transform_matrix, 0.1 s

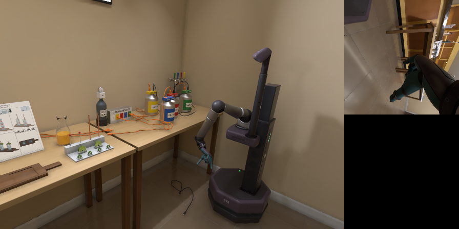R 170 406 536, -15 69 -71, -99 -16 5, 72, tips 15 -12 123, 15 106 124, 6 44 74, -10 40 66, -21 39 60. Base. Camera -485 1684 1390, 59 -74 -30, -77 -64 7
matrix: 0.082 -0.985 -0.150 0.170 -0.705 -0.163 0.690 0.406 -0.704 0.049 -0.708 0.536; gripper: 0.072; thumb: 0.015 -0.012 0.123; index: 0.015 0.106 0.124; middle: 0.006 0.044 0.074; ring: -0.010 0.040 0.066; little: -0.021 0.039 0.060
base: 0.000 0.000 0.000

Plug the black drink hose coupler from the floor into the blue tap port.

matrix: 0.081 -0.985 -0.150 0.170 -0.705 -0.163 0.690 0.406 -0.704 0.049 -0.708 0.523; gripper: 0.071; index: 0.015 0.105 0.124; little: -0.022 0.039 0.059
